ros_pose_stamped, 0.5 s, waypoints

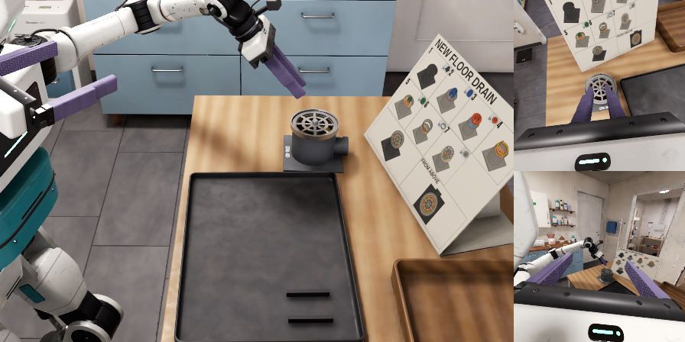R 318 -38 443, 44 90 -7, 89 -44 -7, 128. L 595 397 185, 63 8 -78, 13 -99 0, 28. Camera 770 -817 939, -17 76 -63, 98 22 1
right_pose: {position: {x: 0.3175, y: -0.0382, z: 0.4430}, orientation: {x: -0.634, y: -0.364, z: -0.564, w: 0.383}}
right_gripper: {position: 0.1280}
left_pose: {position: {x: 0.5951, y: 0.3973, z: 0.1849}, orientation: {x: -0.940, y: -0.064, z: -0.334, w: 0.022}}
left_gripper: {position: 0.0281}

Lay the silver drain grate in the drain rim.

right_pose: {position: {x: 0.3173, y: -0.0380, z: 0.4434}, orientation: {x: -0.634, y: -0.365, z: -0.564, w: 0.383}}
left_pose: {position: {x: 0.5498, y: 0.3909, z: 0.2203}, orientation: {x: -0.941, y: -0.061, z: -0.332, w: 0.020}}
